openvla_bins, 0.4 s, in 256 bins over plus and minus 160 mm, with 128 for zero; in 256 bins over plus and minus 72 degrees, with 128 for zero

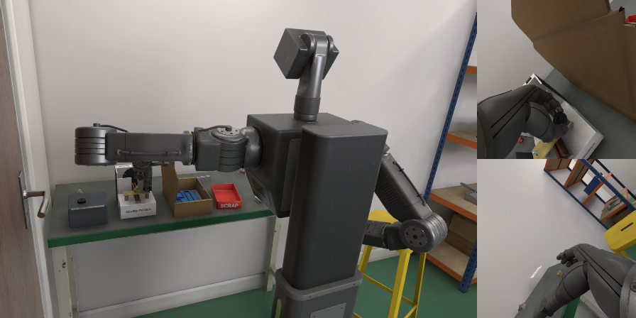R 288 135 1350, -64 -36 68, 77 -20 61, 81, tips 13 -10 103, 18 89 104, 3 90 105, -11 90 102, -24 88 86. L -331 103 1267, -8 94 34, 20 35 -92, 18, tips 12 -24 104, 20 -53 105, 5 -54 105, -9 -35 47, -18 -35 43. Base. Camera 653, 8 -94 -34

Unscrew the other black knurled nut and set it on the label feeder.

128 128 128 128 128 128 255 128 128 128 128 128 128 128 128 128 128 128 128 128 128 128 128 121 124 122 185 149 76 128 132 128 128 124 128 128 124 128 128 128 128 128 128 128 128 128 128
